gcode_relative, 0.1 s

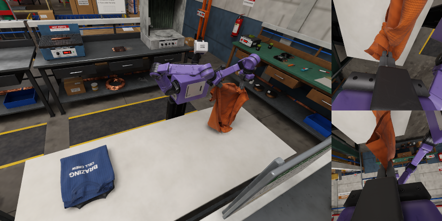R 410 -45 1341, 2 76 -65, -100 2 0, 7. L 418 192 1273, 5 0 -100, -100 3 -5, 3. Base. Camera 1039 -821 1909, -64 38 -67, 45 89 7

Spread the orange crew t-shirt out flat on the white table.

T1 G91 G1 X-0.2 Y0.5 Z9.7 A-2.6 B0.1 C0.0 S7.9
T2 G91 G1 X0.1 Y-3.0 Z-6.2 A0.0 B0.7 C0.0 S0.1
